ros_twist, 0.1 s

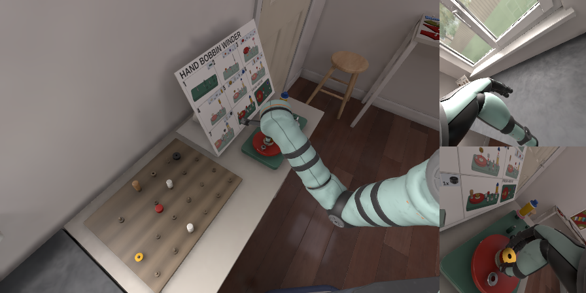R 186 -582 61, 2 0 -100, -57 -82 -1, 23, tips 12 20 105, 20 55 105, 5 56 105. L 538 160 318, 0 0 -100, -100 0 0, 81, tips 13 10 103, 18 -89 104, 3 -90 105. Base. Camera 402 -136 612, -7 -60 -79, -100 8 3

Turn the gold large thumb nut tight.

right_twist: {linear: {x: -0.007, y: 0.003, z: -0.001}, angular: {x: -0.02, y: -0.01, z: -1.23}}
right_gripper: {position: 0.009}
right_thumb: {thumb_x: 0.003, thumb_y: -0.031, thumb_z: 0.010}
right_index: {index_x: 0.000, index_y: 0.019, index_z: 0.012}
right_middle: {middle_x: 0.000, middle_y: 0.002, middle_z: 0.011}
left_twist: {linear: {x: 0.000, y: 0.000, z: 0.000}, angular: {x: 0.00, y: 0.00, z: 0.00}}
left_gripper: {position: 0.081}
left_thumb: {thumb_x: 0.000, thumb_y: 0.000, thumb_z: 0.000}
left_index: {index_x: 0.000, index_y: 0.000, index_z: 0.000}
left_middle: {middle_x: 0.000, middle_y: 0.000, middle_z: 0.000}
cmd_vel: {linear: {x: 0.000, y: 0.000}, angular: {z: 0.00}}
